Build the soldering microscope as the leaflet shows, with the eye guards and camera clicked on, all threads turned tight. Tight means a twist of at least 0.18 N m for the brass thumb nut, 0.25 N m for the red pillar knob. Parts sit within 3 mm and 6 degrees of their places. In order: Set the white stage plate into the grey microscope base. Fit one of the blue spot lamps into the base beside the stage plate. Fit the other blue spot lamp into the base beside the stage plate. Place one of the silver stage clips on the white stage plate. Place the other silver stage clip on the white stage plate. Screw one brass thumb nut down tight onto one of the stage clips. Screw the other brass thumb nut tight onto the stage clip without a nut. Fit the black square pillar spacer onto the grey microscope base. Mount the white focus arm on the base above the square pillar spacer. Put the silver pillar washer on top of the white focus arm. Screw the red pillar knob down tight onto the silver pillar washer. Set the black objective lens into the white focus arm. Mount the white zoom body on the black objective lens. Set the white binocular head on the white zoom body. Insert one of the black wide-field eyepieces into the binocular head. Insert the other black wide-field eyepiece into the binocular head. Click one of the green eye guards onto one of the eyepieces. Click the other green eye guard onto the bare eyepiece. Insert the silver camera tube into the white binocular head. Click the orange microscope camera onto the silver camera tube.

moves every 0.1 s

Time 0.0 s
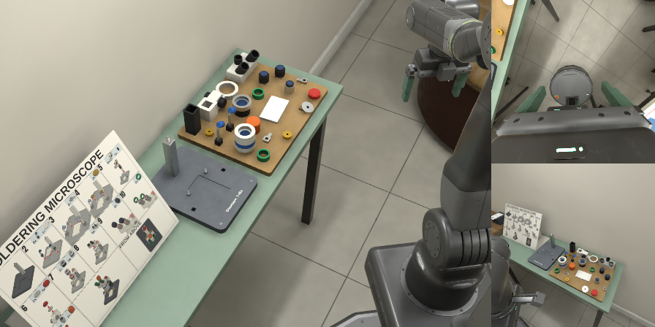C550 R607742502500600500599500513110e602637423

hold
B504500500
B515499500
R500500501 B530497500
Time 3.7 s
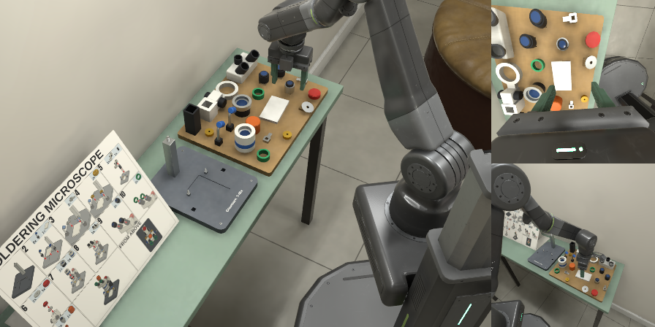C550 R527786557500600500593499464070e557659502

R478542502500504501500
R488541501501503501500
R496531500
R499519500
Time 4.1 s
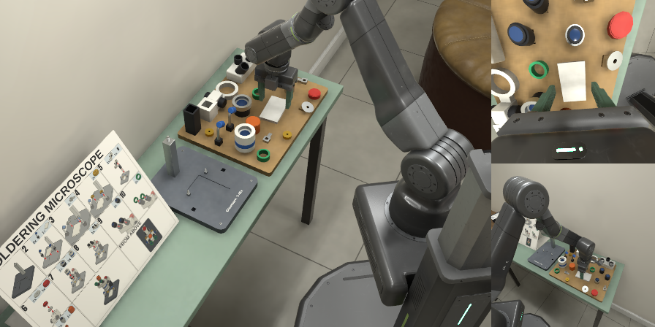C550 R521802558500600500592500460070e547670509

R501508500
hold
R501499499
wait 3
R501499499
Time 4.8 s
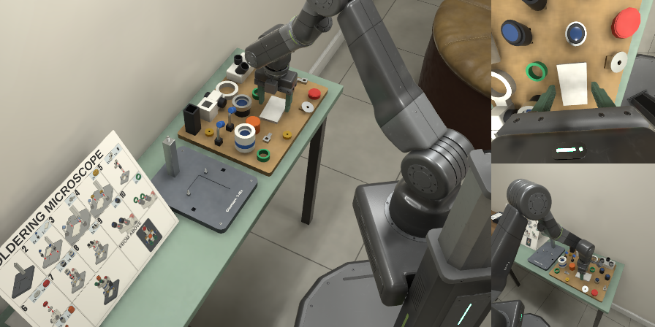C550 R520805558500600500592500460070e546672510

R502498498
hold
hold
hold
R500503500
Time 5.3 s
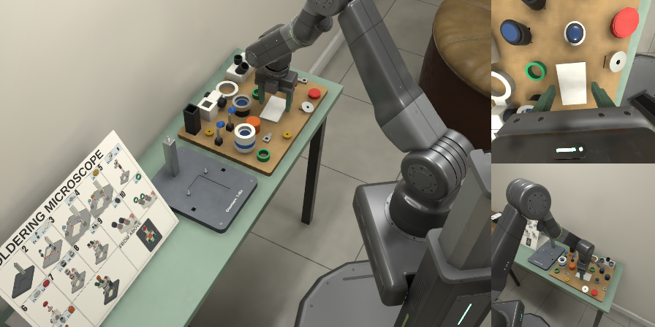C550 R521805558500600500592500460070e546671509

R500506499
R500507499499500499500
R501506499
R501503500
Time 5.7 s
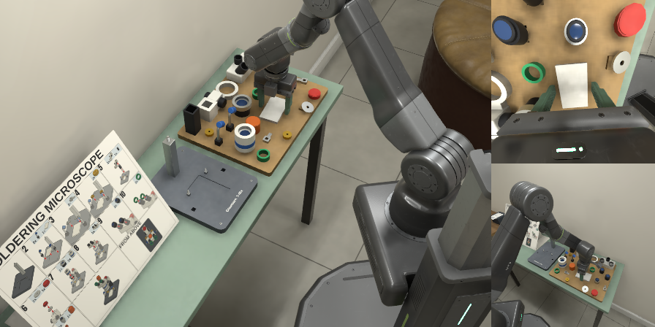C550 R520808558501600499592499460070e545674511

hold
R501499499501500501479
hold
R500499499500500500500
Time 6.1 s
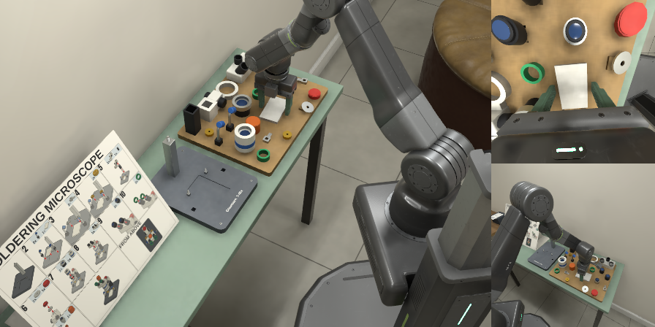C550 R521808558500600500592500460061e545674511

hold
hold
R501499500
hold
R501499499500500500490
R501499499
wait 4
R501493500
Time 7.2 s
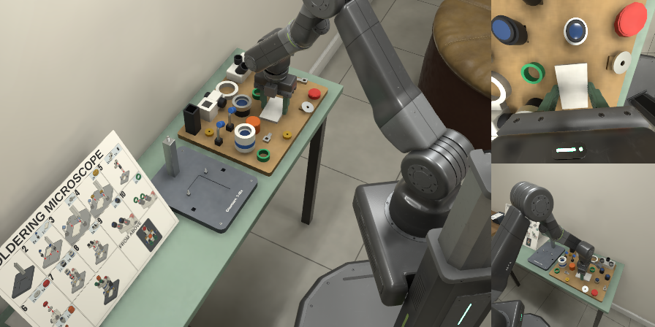C550 R520808558501600500592499460055e545674511

R501485499
R500473498
R499462496500498500500
R494457488500493500500
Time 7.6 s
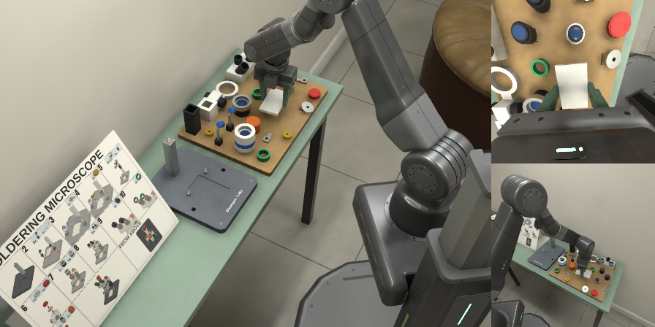C550 R520797557500600500592500461055e549667506

R488460479500488500500
R481474468500482500500
R476488460500477500500
R473497457499475500500
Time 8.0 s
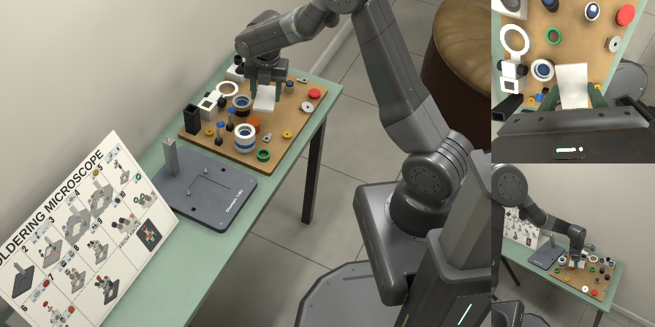C550 R512786545501600500599499486055e550659494

R474500456499475500500
R474500456500475501500
R474500456500475501500
R473501456499475500500
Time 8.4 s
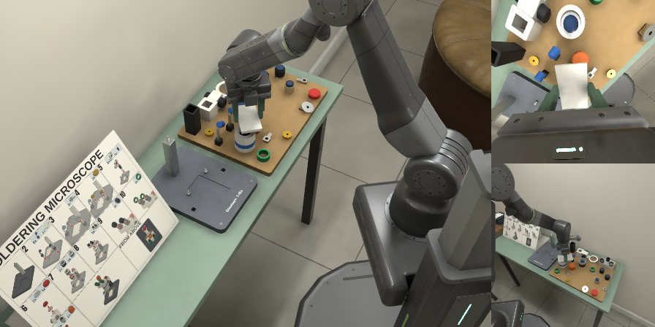C550 R500786525500600500597500525055e545658483

R473501457499475500500
R474501457500475501500
R474501456500475501500
R474501456499475500500
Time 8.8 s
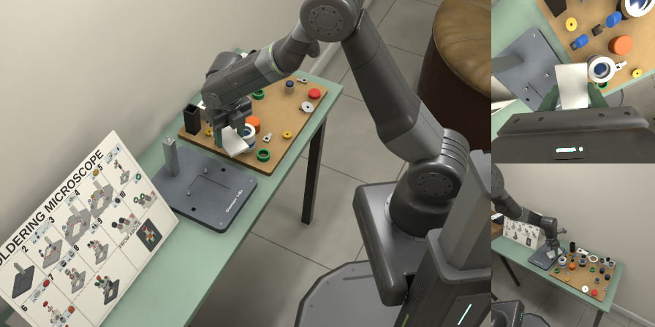C550 R488787506500600500580500560055e539659473

R474503458499475500500
R476513461500477500500
R479524466500480501500
R486533477499487501500
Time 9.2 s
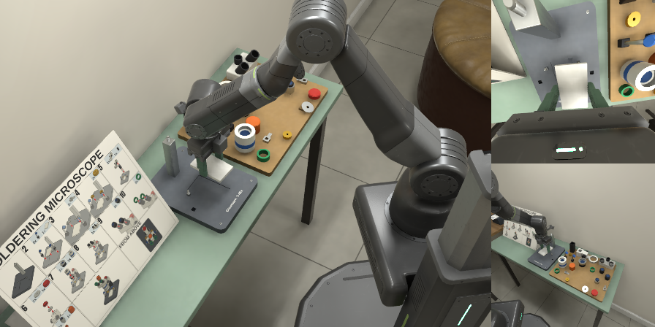C550 R477793489501600500555500584055e531664464

R493536488499493500500
R498528496
R500517499
R501507500500500501500
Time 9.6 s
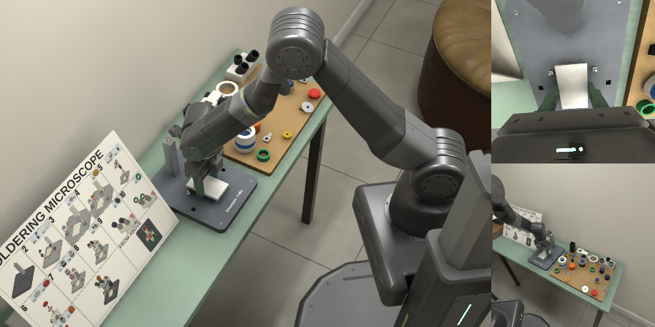C550 R475806486501600499549500587055e523671463

hold
hold
hold
R502502501501500500500
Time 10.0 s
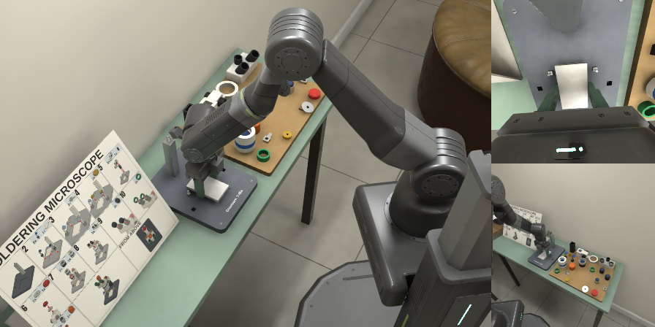C550 R475806486500600499549500587055e523671463

R503504501
R503504500
R502503500
R501503500
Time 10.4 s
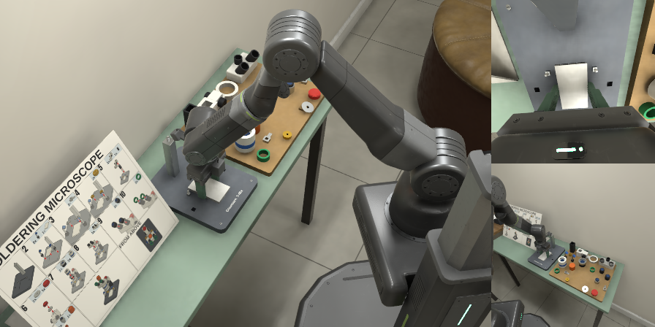C550 R476808486500600500549500587055e522672463

R500502500
hold
R501501500
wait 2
R501501501501500500510
R501501501501500500507
hold
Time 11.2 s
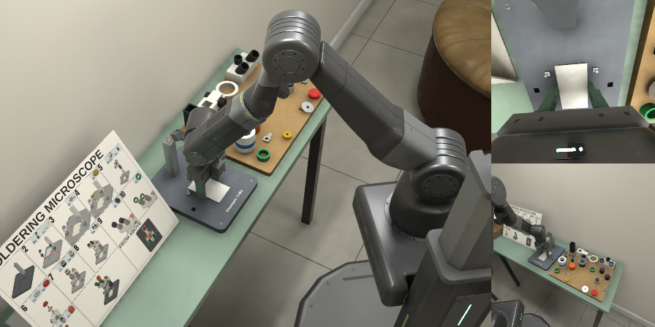C550 R476809486500600500549500587055e522673463

hold
hold
R500500500
hold
hold
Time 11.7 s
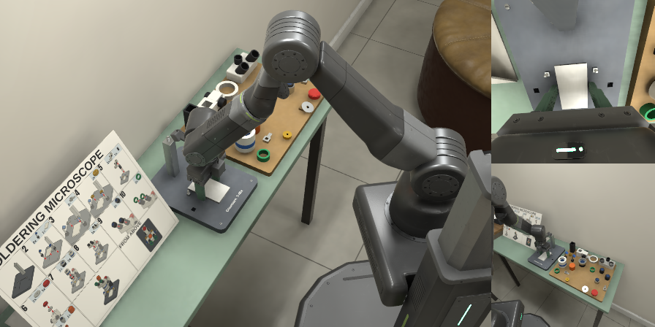C550 R476809486500600500549500587062e522673463

R500494500
R501488502500499500470
R504481510500491500500
R506478520500482500500
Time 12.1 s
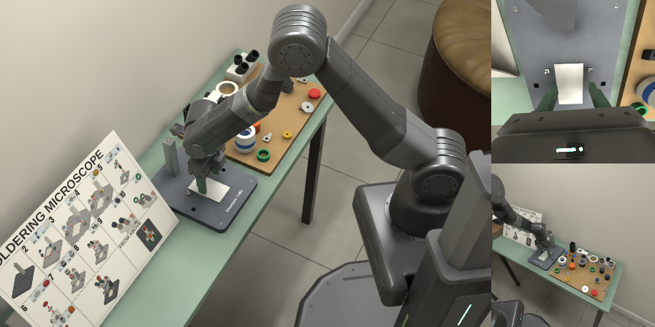C550 R476804488500600500544500590060e525670464

R508478530500474500500
R510481536500467500500
R510482539500465500500
R510482540500464500500
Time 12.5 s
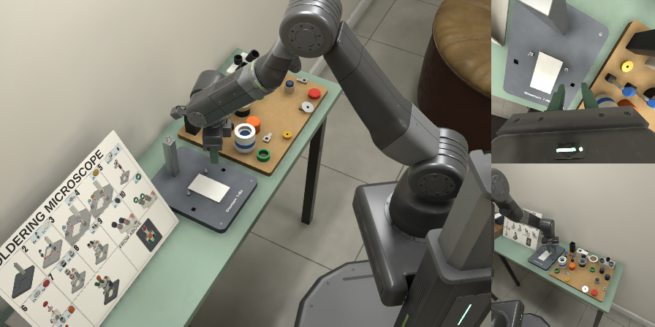C550 R480795505500600500492500600032e531666472

R511481539500464500500
R511481539501464500500
R510482539501464500500
R510482539500464500500
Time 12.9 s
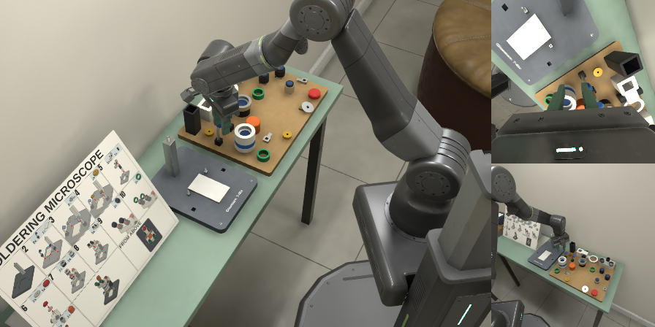C550 R484787522500600500441500581032e536663480

R511481539500464500500
R510484538501466500500
R508497531501472500500
R507510522501479500500
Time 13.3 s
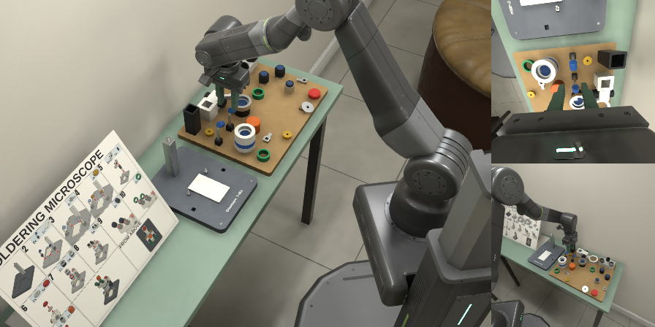C550 R488783537500600500411500546032e540663488

R504514511501488500500
R502512503
R501507499
hold
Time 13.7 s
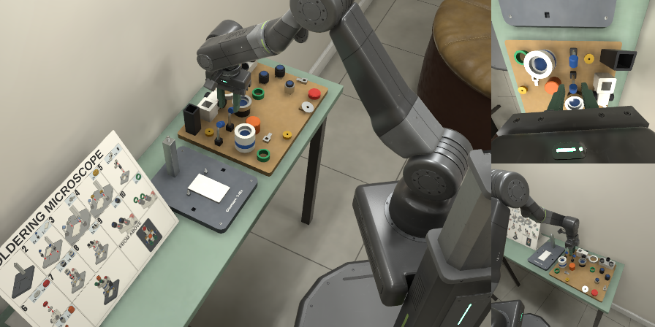C550 R489788539500600500408500540032e538666491

hold
hold
R500499499500502500500
R500501498500505500500
R500513498499507500500
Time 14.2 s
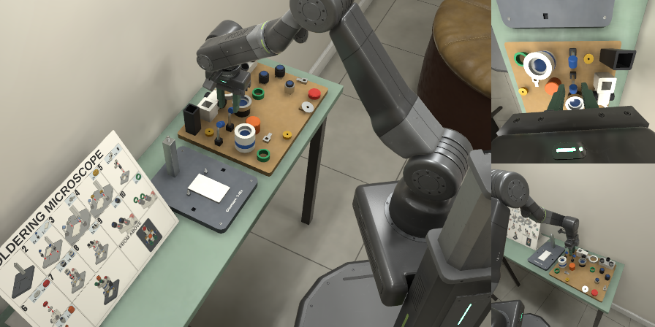C550 R488788539500600500410500543032e538667491

R500526498499507500500
R500537499
R500540499
R501531499
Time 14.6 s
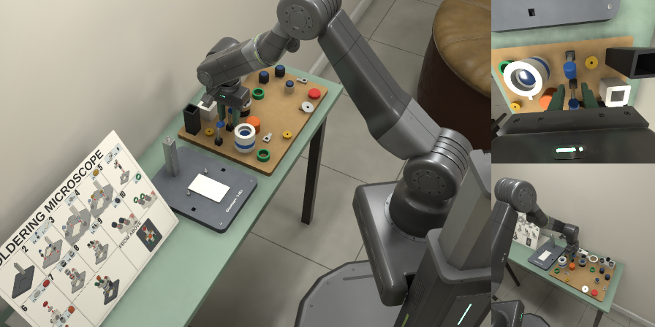C550 R488803539500600499413501549032e531675495

R501518499
R501507500
R501502500
hold
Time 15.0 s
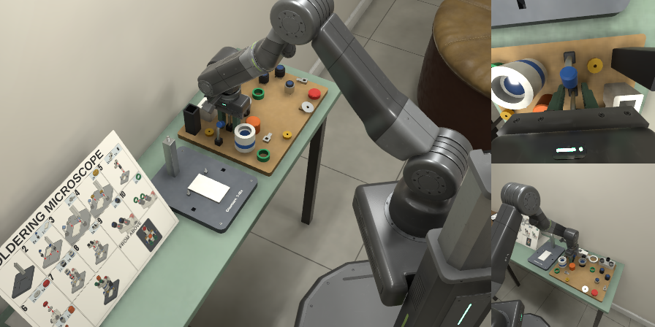C550 R488808539500600499413500549032e529678496

R501499499500500500479
hold
hold
hold
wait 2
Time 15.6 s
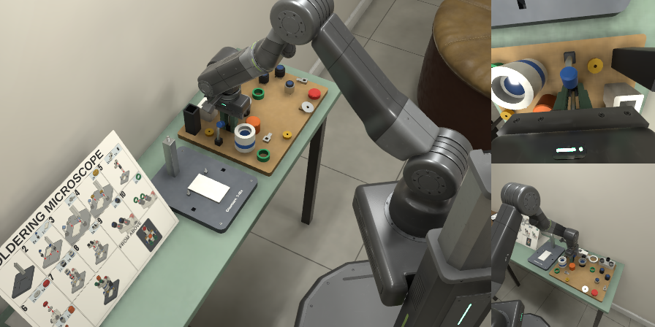C550 R488808539500600499413501549017e529678496

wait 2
R501493499501500501490
R501485499
R501472499500500500500
R500461499
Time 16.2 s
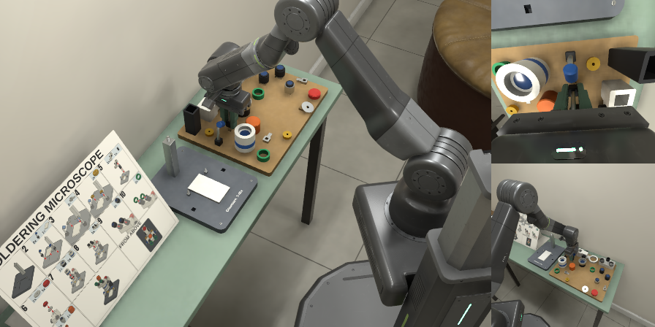C550 R488802538500600500413500549017e532674494

R500453498
R499452493
R495459480
R490472466
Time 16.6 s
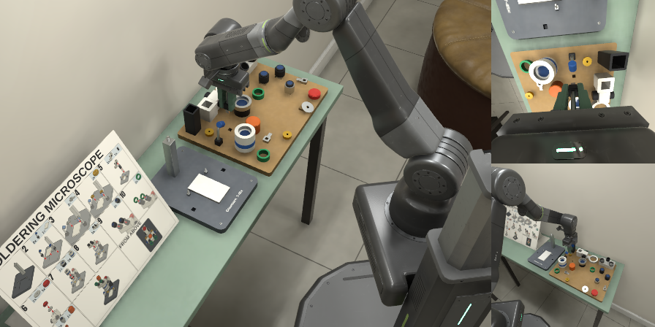C550 R487783535500600500413500549017e539663487

R487490457
R486505453
R485512453
R486514453
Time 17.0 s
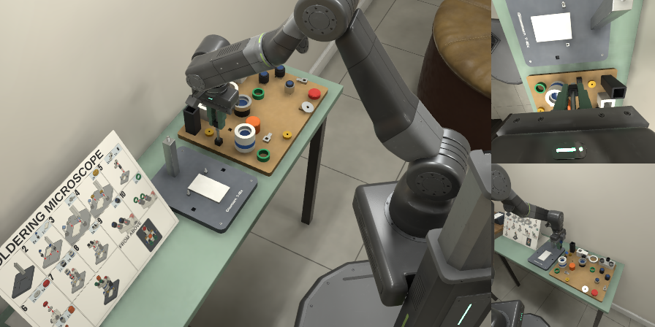C550 R480783515500600500413500549017e537661477

R486515453
R486515453
R486515453
R486515453
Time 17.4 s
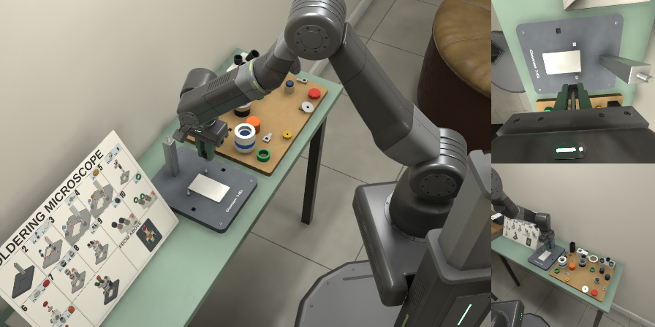C550 R474790494500600500413500549017e532664466

R486514453
R486514454
R487516459
R490517466
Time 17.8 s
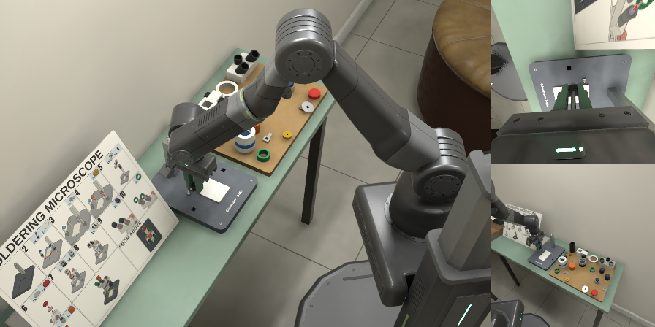C550 R468797474500600500413500549017e526668456

R495516480
R499513493
R500507499
hold
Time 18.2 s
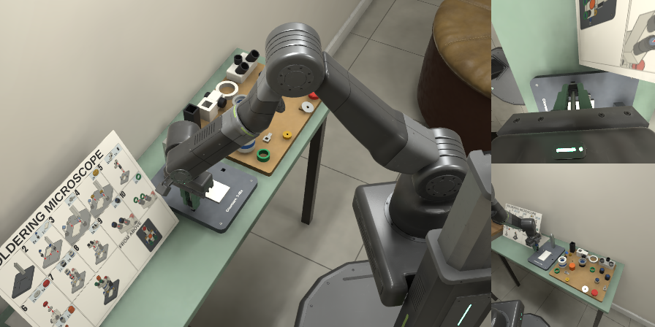C550 R466802469500600500413500549017e522672453

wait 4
R501499501
hold
R501500501
hold
hold
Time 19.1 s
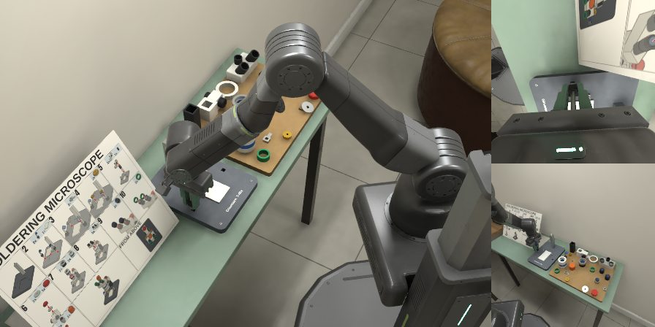C550 R466802469500600500413500549017e522672453

R502500500500501500500
R502502500
R502503500
R501504501
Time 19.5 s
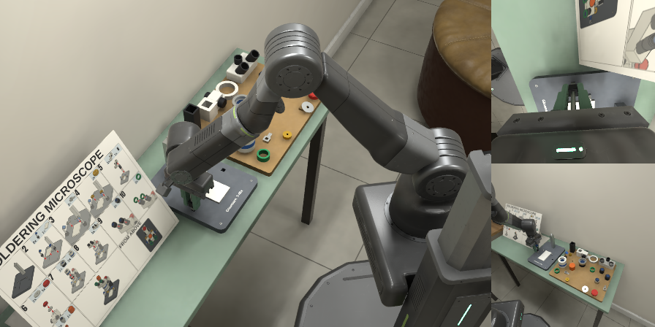C550 R466803469500600500413500550017e522672453

R501504501
R501503500
R501503500
hold
